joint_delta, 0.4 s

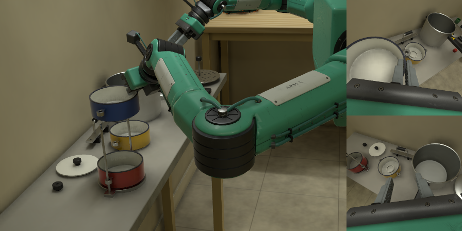R joints 73 76 -66 127 -113 54 32, 578 -295 257, 69 32 -65, 42 -91 0, 49. L joints 83 45 -79 116 -117 48 32, 626 56 250, 54 -60 -59, -73 -69 3, 6. Torso joints 655. Base. Camera 328 1273 704, 15 -91 -39, -99 -13 -7

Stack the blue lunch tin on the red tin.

R500500500499500500500500 L488547513595477532550494 B500500500
